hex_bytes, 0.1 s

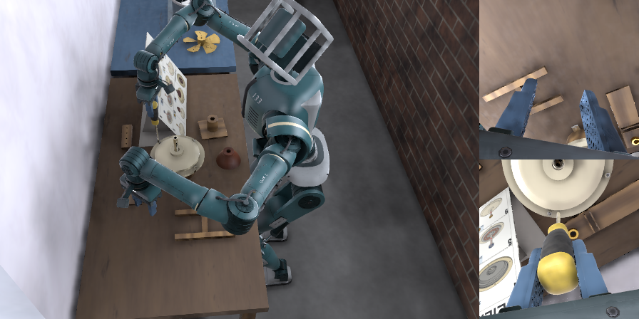R -274 1089 1138, -1 100 -1, -26 -1 -96, 29. L -245 1090 732, 0 100 1, -82 -1 57, 46. Base. Camera 1371, 2 76 64, 100 -3 0

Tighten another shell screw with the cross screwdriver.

7F684A7EC80280154FFFF80080080080080080095C800800800
